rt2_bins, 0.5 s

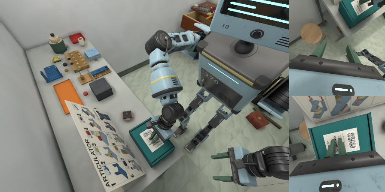R 581 8 89, 43 -1 -90, -2 -100 0, 10. L 474 260 184, 35 -37 -86, -72 -69 0, 64. Base. Camera 765 177 781, -36 -48 -80, -81 59 1

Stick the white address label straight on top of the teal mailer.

0 128 121 119 128 128 128 231 128 128 128 128 128 128 106 128 128 128
